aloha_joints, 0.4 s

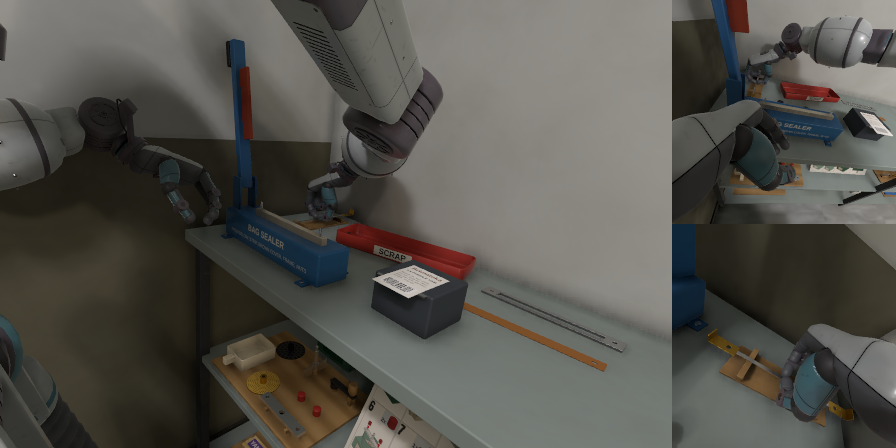R joints 74 -12 -83 38 94 -49 -52, 702 363 15, 0 4 -100, 2 100 4, 0, tips 24 48 133, 28 67 135, 9 54 84. L joints -32 15 30 140 66 -66 18, 293 273 107, 6 -71 -70, -98 -19 11, 30, tips 21 -33 153, 30 -83 155, 6 -83 155. Torso joints 554. Base. Camera -27 -439 334, 68 68 -29, 72 -68 10
[-0.559, 0.254, 0.527, 2.444, 1.155, -1.145, 0.318, 0.25, 0.021, -0.033, 0.153, 0.030, -0.083, 0.155, 0.006, -0.083, 0.155, 1.286, -0.216, -1.442, 0.656, 1.648, -0.857, -0.908, 0.00, 0.024, 0.048, 0.133, 0.028, 0.067, 0.135, 0.009, 0.054, 0.084, 0.554, 0.000, 0.000, 0.000]

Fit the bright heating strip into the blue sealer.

[-0.559, 0.254, 0.527, 2.444, 1.155, -1.145, 0.318, 0.26, 0.022, -0.033, 0.153, 0.030, -0.083, 0.155, 0.006, -0.083, 0.155, 1.296, -0.203, -1.443, 0.690, 1.639, -0.863, -0.880, 0.00, 0.024, 0.050, 0.132, 0.027, 0.065, 0.134, 0.009, 0.055, 0.083, 0.554, 0.000, 0.000, 0.000]
